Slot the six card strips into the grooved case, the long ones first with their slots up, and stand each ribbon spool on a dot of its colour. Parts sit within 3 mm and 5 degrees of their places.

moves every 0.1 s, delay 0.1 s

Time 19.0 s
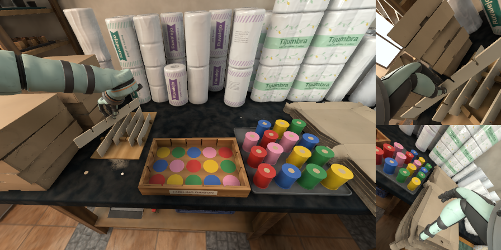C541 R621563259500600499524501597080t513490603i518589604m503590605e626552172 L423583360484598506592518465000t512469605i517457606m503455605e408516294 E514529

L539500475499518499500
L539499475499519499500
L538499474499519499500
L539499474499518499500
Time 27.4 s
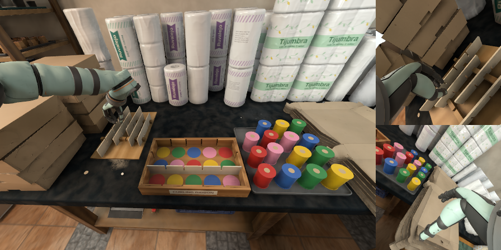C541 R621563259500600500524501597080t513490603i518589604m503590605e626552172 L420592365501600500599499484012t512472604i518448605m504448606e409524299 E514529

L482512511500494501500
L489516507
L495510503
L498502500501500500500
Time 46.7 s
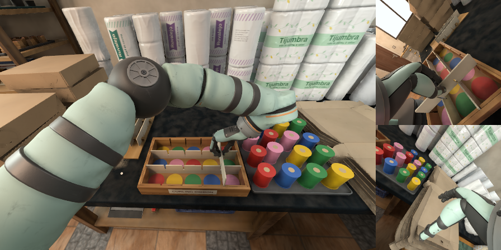C541 R621562259500600500524501597080t513490603i518589604m503590605e625552172 L522593319496600497600504495000t512467604i518455605m504455605e480526298 E514529

L498500499
hold
hold
L499505499t499495499i500503499
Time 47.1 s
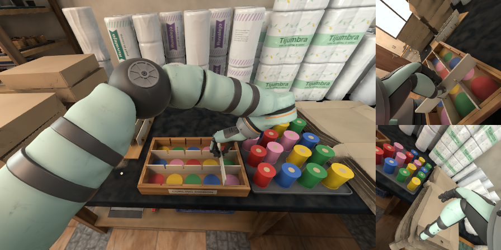C541 R621562259500600500524501597080t513490603i518589604m503590605e625552172 L521593319496600497600504495000t512468604i518455605m504455605e480527298 E514529

L499511499t500489496i499507497m500504498
L499514499t501482493i499512495m500506497
L499515499t502481492i499513495m500507497
L499514499
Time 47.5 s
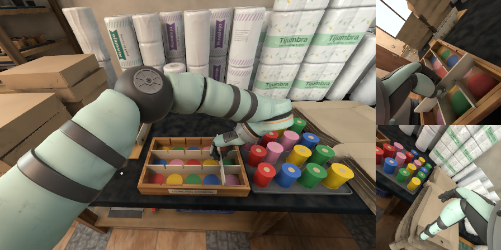C541 R621562259500600500524501597080t513490603i518589604m503590605e625552172 L522598319496600497600504495000t512466604i518456605m503455604e481529299 E514529

L498513499
Li498512494
L499502499
hold
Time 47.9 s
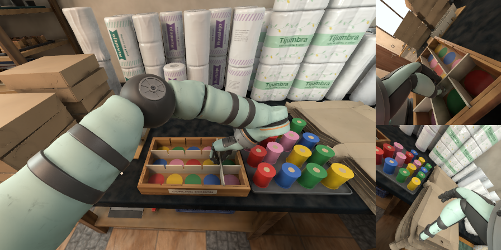C541 R621562259500600500524501597080t513490603i518589604m503590605e625552172 L522603319496600497600504495000t512466604i518456605m503456604e481533300 E514529

hold
Lt502486494i499509496m501505497
L499499500t501495498i500503499m500502499
Lt500501500i500499500m500499500
L498496500t500501500i500499500m500499500
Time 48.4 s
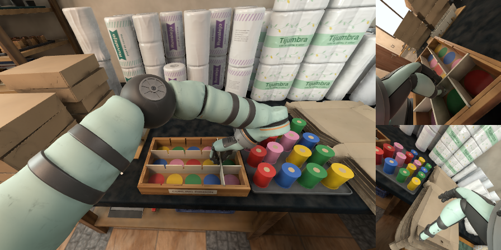C541 R621562259500600500524501597080t513490603i518589604m503590605e625552172 L522603319496600497600504495000t512467604i519456605m503455604e481533300 E514529

L498488499t500502500i500498500m500498500
L499481499t500502500i500498500m500498500
L499481499502499499500t500503500i500496500m500496500
L499487498503499497500t500502500
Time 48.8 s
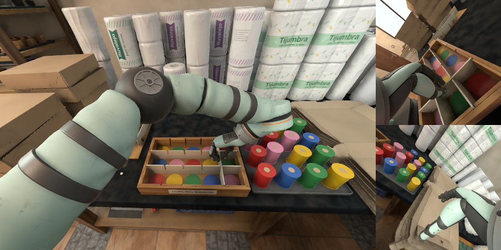C541 R621562259500600500524501597080t513490603i518589604m503590605e625552172 L522597319497600498600503495005t512470604i519453605m503452604e480529299 E514529

L499499498502499497500t501502500i499496500m500497500e495504504
L498509500501500498500
L498513500t501501500m500498500
L499513499t500501500
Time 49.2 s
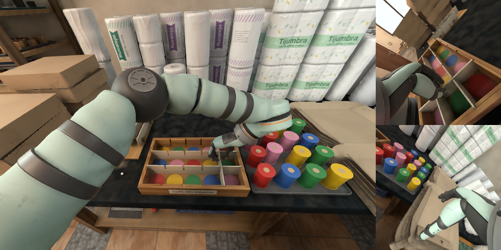C541 R621563259500600500524501597080t513490603i518589604m503590605e625552172 L522599319500600500600500495010t512472604i518449605m503450604e479530301 E514529

Lm501499501
L499501499
Lt500498500i500502500m500502500
R498498499 Lt500496500i500504500m500505500
L498498499i500505500m500505500
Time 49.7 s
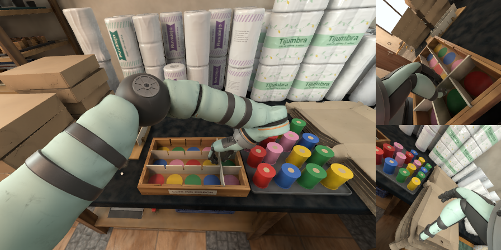C541 R621563259500600500524501597080t513490603i518589604m503590605e625552172 L522602319500600500600500495010t512472604i518449605m504449605e479533302 E514529

Lt500497500i500505500m500505500
Lt500497500i500505500m500505500
Lt500497501i500505500m500505500
Lt500499501i500501500m500501500
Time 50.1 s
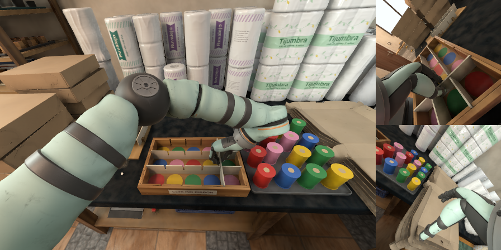C541 R621563259500600500524501597080t513490603i518589604m503590605e625552172 L522602319500600500600500495001t513468604i518455606m503455606e479533302 E514529

Lt501493497i499505497m500502498
Lt502485493i499510495m500505497
Lt503480490i499514493m501507496
Li499513494
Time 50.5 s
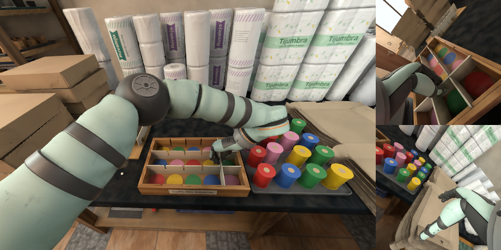C541 R621563259500600499524501597080t513490603i518589604m503590605e625552172 L522602319500600500600500495000t513466604i518456605m503455605e479533301 E514529

L499500499i498514494m501508496
L499502500
hold
hold
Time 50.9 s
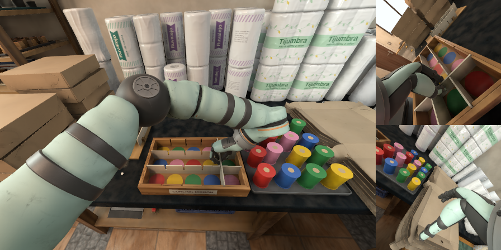C541 R621563259500600500524500597080t513490603i518589604m503590605e625552172 L522602319500600500600500496000t514467604i522457605m505456605e479533302 E514529

hold
L500500500t500490496i496507497m500503498
Lt500499500i499500500m500500501
L500499500t500501500i501499500m500499500
L499497500t500502500i501499500m500499500
L499489500t500502500i501499499m500498499
